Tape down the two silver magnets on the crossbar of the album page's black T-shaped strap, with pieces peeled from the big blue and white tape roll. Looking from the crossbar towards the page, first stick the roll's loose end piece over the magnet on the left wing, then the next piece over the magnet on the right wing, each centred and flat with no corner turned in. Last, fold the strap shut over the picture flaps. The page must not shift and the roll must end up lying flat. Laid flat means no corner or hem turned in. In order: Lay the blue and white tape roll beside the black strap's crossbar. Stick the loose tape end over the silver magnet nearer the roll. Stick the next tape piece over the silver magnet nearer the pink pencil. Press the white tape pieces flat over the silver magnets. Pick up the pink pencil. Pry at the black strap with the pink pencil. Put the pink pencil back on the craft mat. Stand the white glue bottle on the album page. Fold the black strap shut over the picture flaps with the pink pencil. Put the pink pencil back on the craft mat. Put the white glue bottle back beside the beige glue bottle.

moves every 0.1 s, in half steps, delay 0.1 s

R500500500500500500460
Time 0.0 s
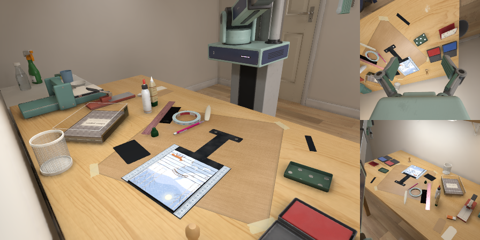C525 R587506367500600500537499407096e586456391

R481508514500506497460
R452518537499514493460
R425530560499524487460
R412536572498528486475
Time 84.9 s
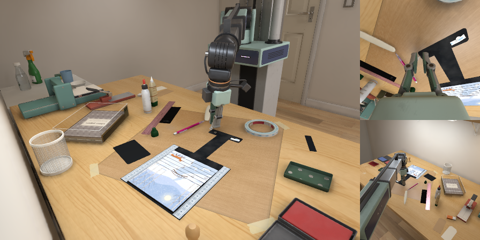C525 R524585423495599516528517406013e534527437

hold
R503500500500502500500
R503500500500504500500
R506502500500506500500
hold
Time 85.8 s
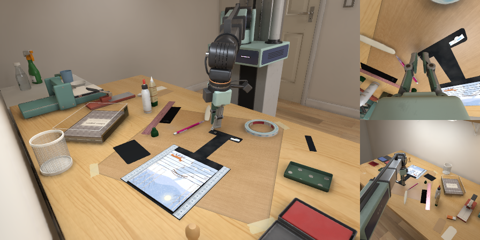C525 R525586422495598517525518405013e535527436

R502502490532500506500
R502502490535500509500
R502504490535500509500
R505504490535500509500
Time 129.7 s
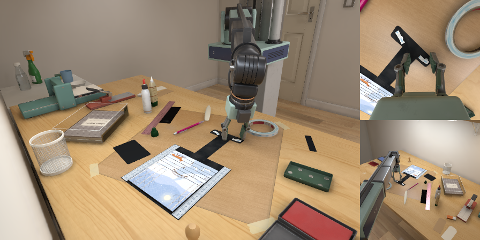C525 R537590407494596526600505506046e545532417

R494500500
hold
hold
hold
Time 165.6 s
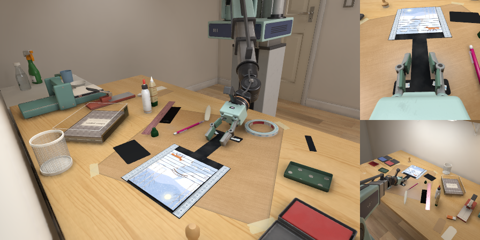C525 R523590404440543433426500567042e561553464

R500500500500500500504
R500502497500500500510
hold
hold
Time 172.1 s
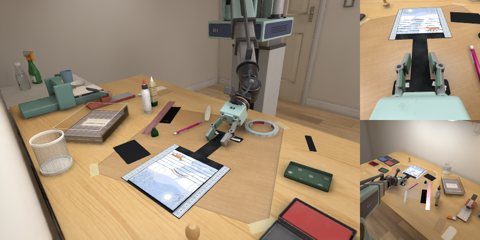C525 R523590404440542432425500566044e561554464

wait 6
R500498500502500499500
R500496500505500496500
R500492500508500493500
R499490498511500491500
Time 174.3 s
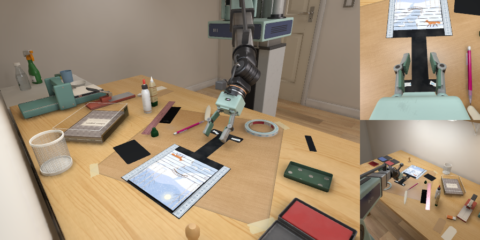C525 R522586403451570447426499567048e554537455

R498504489558498444500
R498508489559498443500
R499512490556498448500
R496516493548498455500
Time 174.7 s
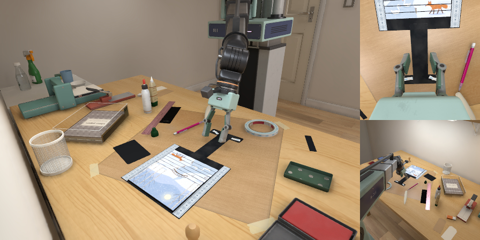C525 R521586401476593474426499567048e540526439

R496516495539500466500
R497516497527500476500
R499512498515500487500
R500510500
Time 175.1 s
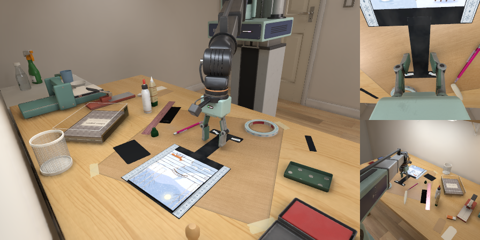C525 R520589400497600497425499566048e529526425

R500508500
R500508500
hold
hold
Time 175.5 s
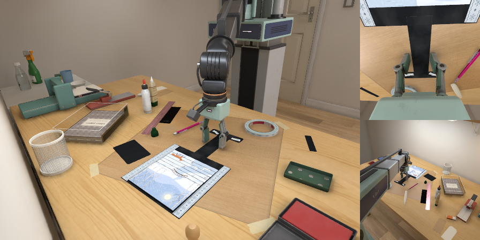C525 R520590400500600500425500566048e528527423

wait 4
R498500501
R498502501
hold
R498504501
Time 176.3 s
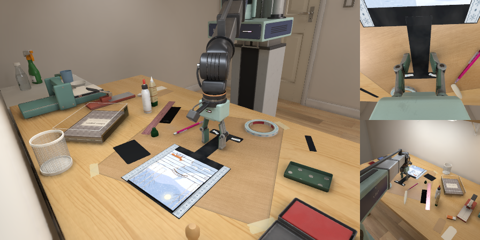C525 R520591400500600500425500566048e527527423

hold
hold
hold
R500502500502500499500
hold
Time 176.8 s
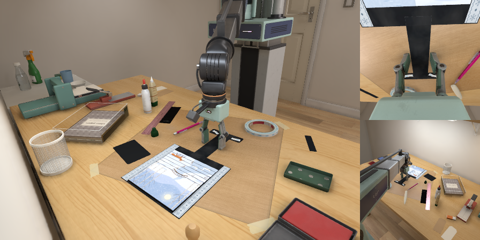C525 R520591400500600500425500566048e527528423

hold
hold
R500504500
hold
R500506500
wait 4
R502504499
R502502499500500500500
hold
hold
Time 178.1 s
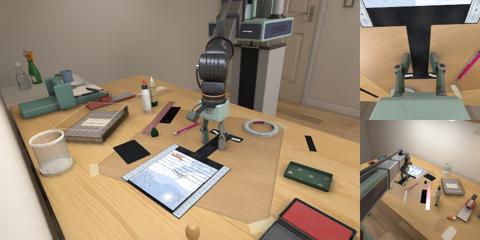C525 R520591400500600500425500566048e527528423

hold
hold
R500502500
hold
hold
R500502500500500500495
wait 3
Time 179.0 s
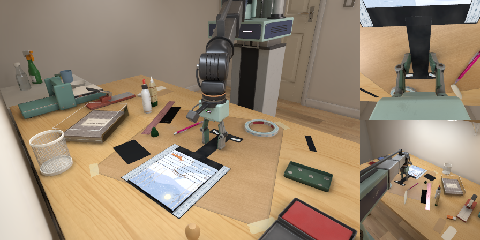C525 R520591400500600500425500566043e527528423

hold
hold
hold
hold
R500502500500500500505
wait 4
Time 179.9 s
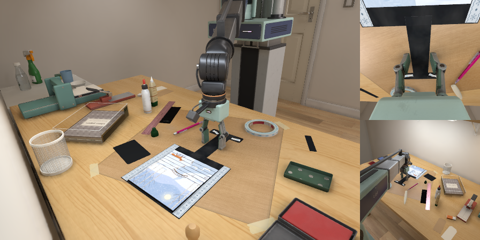C525 R520591400500600500425500566048e527528423

hold
hold
hold
hold
hold
R500500500500500500495
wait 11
R501502502
hold
R503502503
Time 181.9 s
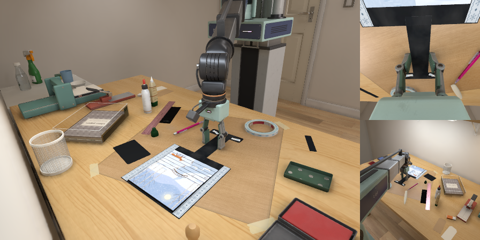C525 R520591400500600500425500566043e527528423

R503502503
R503500503
R503496503
R503490503
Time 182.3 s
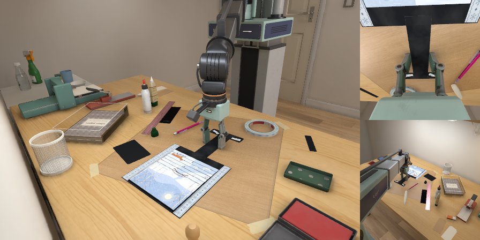C525 R520591401500600500425500566043e527528424

R503486503
R503488503
hold
hold
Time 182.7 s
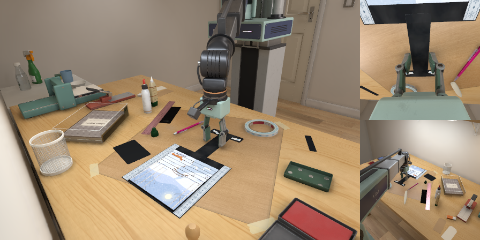C525 R521589401500600500425500566043e528526424

hold
R518496521502500499483
R537494539504502499500
R553492557506502498500
R557492565506502498500
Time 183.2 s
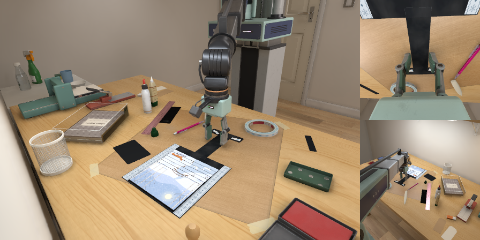C525 R523588404500600501425500566043e530525427

R563496572503502497500
R566500575
R553508560
R534512539
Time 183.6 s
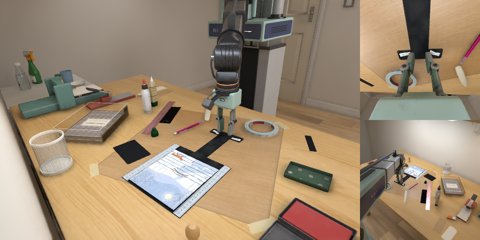C525 R533587415501600503426499567026e539524437

R517514517
hold
R501506502
hold
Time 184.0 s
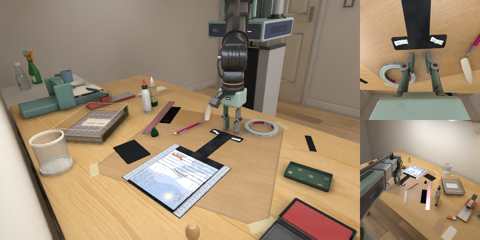C525 R538589420502600503426499568026e543526442

hold
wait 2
R500502497
R499502496500502500500
hold
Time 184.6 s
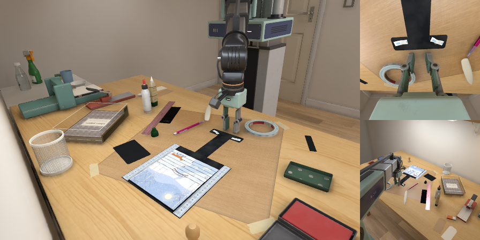C525 R538590420502600503426499568026e542526442

R497502497
R499502498
hold
hold
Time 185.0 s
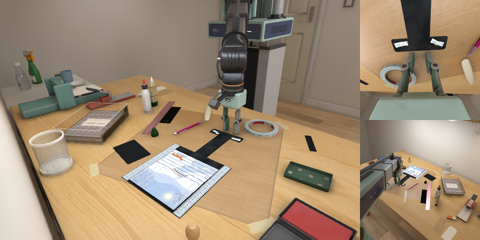C525 R537590420502600503427499568026e542526441

hold
hold
hold
R500502500
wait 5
R499500498
R497500497
R496500495
hold
hold
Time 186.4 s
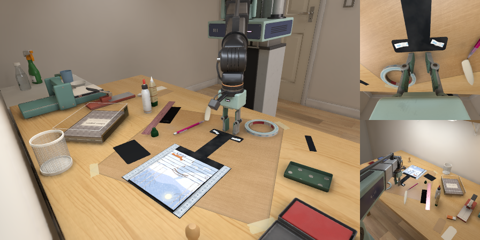C525 R537590419502600503427499568026e542527441

R499500498
hold
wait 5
R499500498495500494500
R496498498488500486500
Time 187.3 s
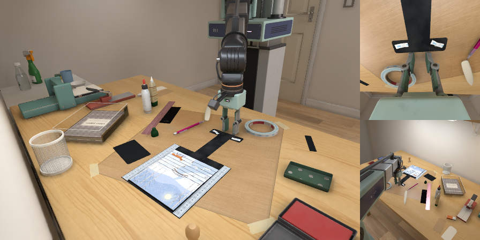C525 R537590419502600503427499568026e542527440

R494496500481500482500
R494494500477498480500
R496494501474496488500
R497492500475494498500
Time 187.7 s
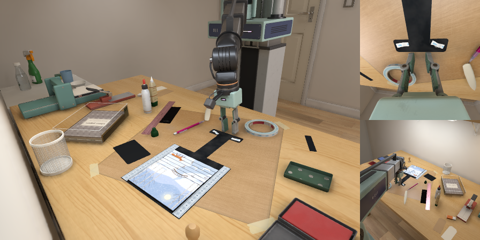C525 R536590419510599494427511567026e537526445

R498490501475496511500
R497488500475498520500
R500488500470500526500
R500486500467500529500
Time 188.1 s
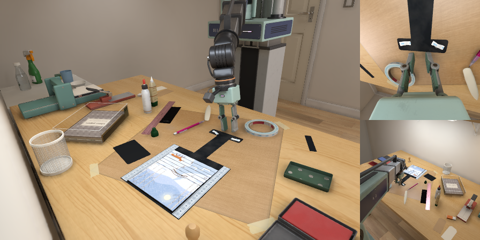C525 R536588419508598480425519563026e538525453

R500484500464500532500
R499484498465500530500
R499488498474500522500
hold
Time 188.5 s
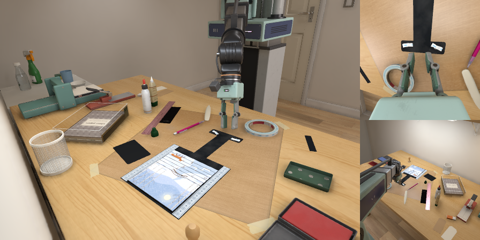C525 R535586419491592462422517560026e546526463

hold
hold
hold
R493500501507528486509
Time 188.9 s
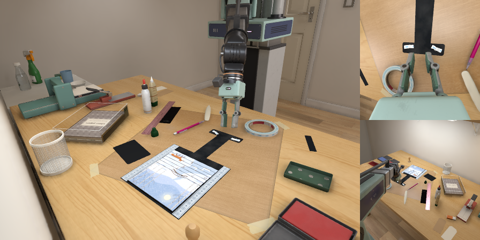C525 R536585418487589456421517559026e549526466

R487500501513556475500
R482500500519580470500
R480500502522588470500
R480500502523592475500
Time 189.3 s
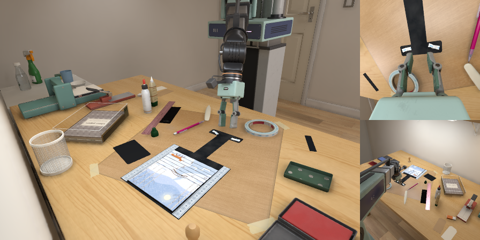C525 R534585419487593465439521577035e547525462

R480500502521594479500
R480502502521596484500
R480502502522598489500
R480502502520598493500
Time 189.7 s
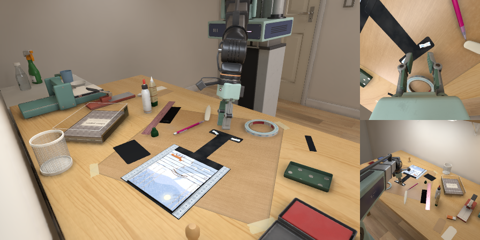C525 R531585419486598484490515598035e544523451

R479502500520600498500
R480504502521600503500
R480506502519594507500
R487512501514568507500
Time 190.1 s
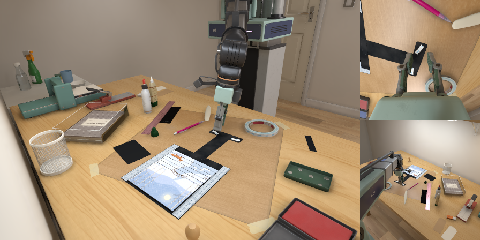C525 R527586419485599504545503589035e541523440

R493518501
R498520501504514502500
R500516500
R499510498
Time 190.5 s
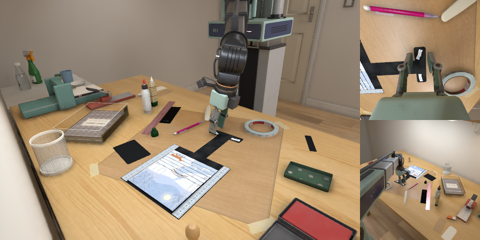C525 R525588419485598514569500572035e540526435

hold
hold
R500500500
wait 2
R501502502500498500500
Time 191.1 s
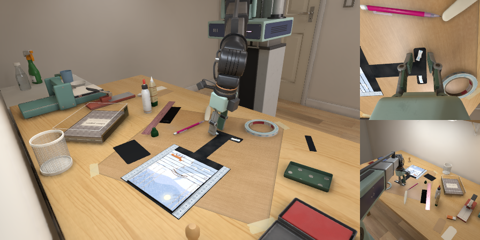C525 R525589419485598515569500572035e540527434

R501504502500496500500
R501506502
R504504502
R505504503
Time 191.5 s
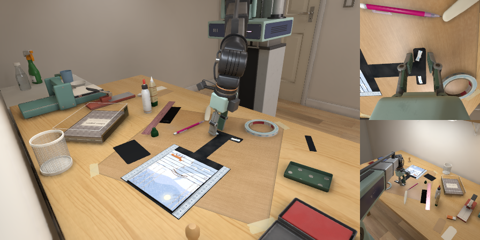C525 R526590419485598514568500573035e540527434

R505502506
R505502506
R507502508
hold
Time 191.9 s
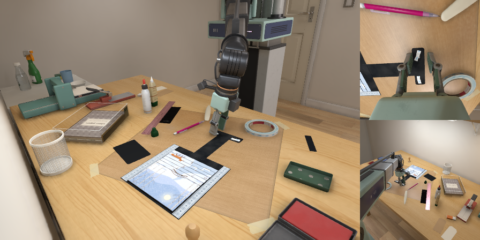C525 R526590420485598514568500573035e541528435

hold
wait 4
R501502502
R503502503
R503500503
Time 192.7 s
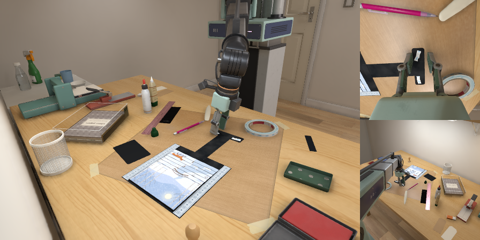C525 R527590421485598514568500573035e541528436

R500498503
R497496500500502500500
R496496498498504501500
R496500495
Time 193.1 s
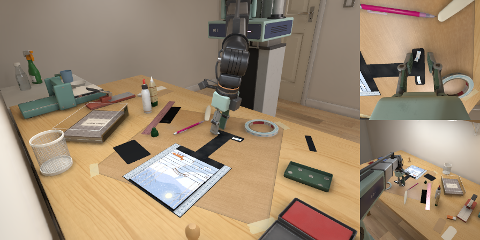C525 R527590421485598514568500573035e541527436

hold
R499504498500502500500
R499504498
hold
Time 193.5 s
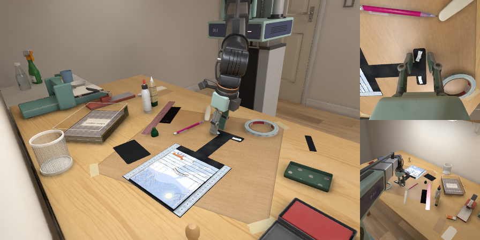C525 R527590421485598514569501572035e541527436

hold
R500502500
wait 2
R499502498
R497502497
R496502495
R495502494
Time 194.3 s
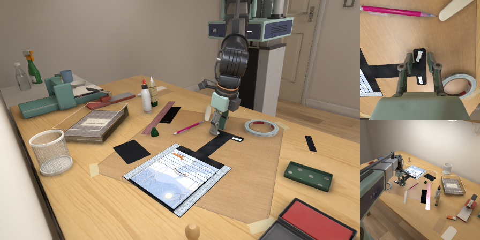C525 R526590420485598514570500572035e541528436

hold
hold
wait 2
R497502497
hold
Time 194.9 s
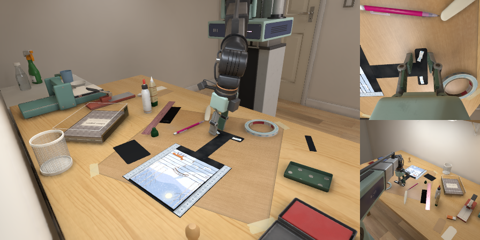C525 R526590420485598514570500572035e540528435

R497502497
hold
hold
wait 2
R497502500492500491500
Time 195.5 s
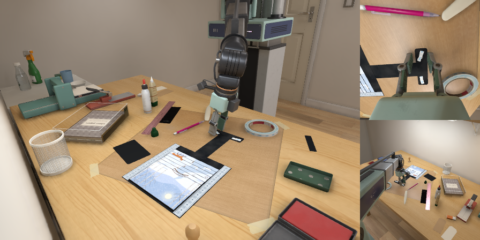C525 R526590419485598514570500572035e540528435

R496504501486500483500
R494504500477500477500
R494504500475500474500
R494502500473498476500
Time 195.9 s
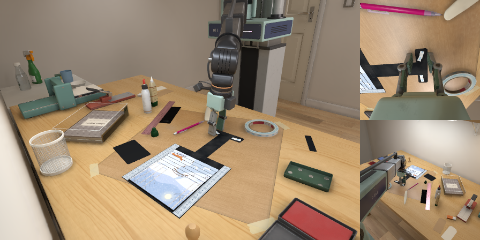C525 R525590419494600506570500572035e536527438

R494500500472498477500
R494496500467496484500
R496494501462494490500
R496490501457494500500
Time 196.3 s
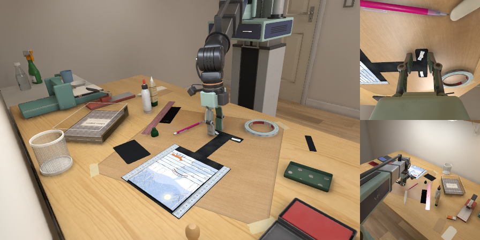C525 R524590419506599489569504573035e529527447

R498486501453494507500
R498480501451494511500
R498476501450492512500
R500476503452492515500
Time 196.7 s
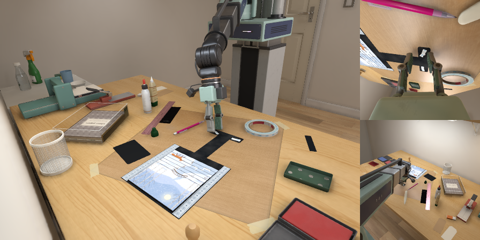C525 R524588419504593464565525572035e530527460

R500478503456492517500
R500484503469494514500
hold
hold
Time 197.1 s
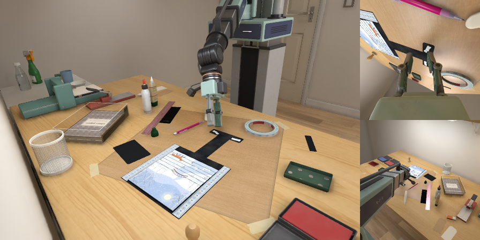C525 R524584420499583444559546566035e533528473

hold
hold
R489496512512474514491
R479494521527446527500
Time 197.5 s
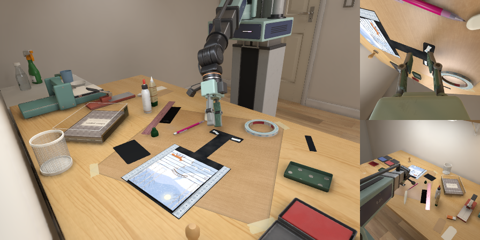C525 R524584420499582443558547566035e533529474

R468492530536424538500
R465494533539416538500
R465496536540414534500
R465502536542412530500
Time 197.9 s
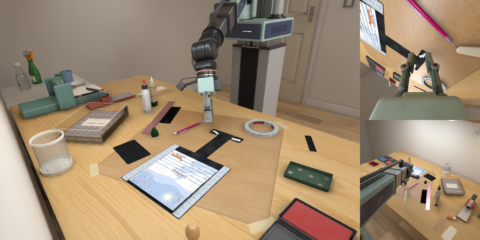C525 R519583425502591460517540590026e528524470

R467504535541412525500
R465510536543412521500
R465512536541414517500
R465514533540418513500
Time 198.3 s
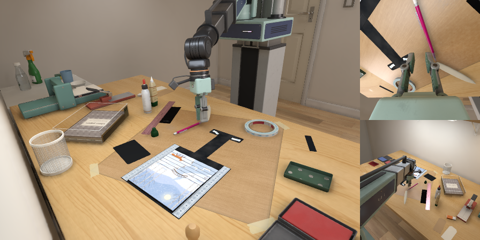C525 R513584431502599484465516592026e523521463

R476510524529442506500
hold
hold
hold
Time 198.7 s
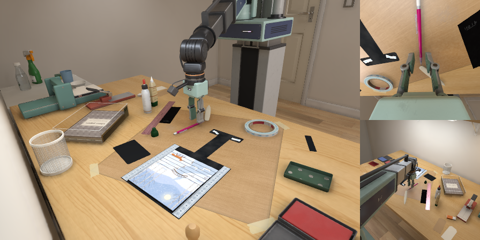C525 R509586434501600500438501578026e519522457

hold
R500514500
R500526500
R500530500
R500524500
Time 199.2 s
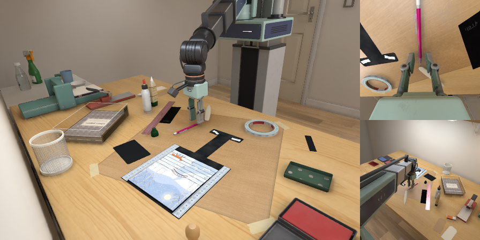C525 R509587435501600500437500578026e519524456

R500514500
hold
hold
hold
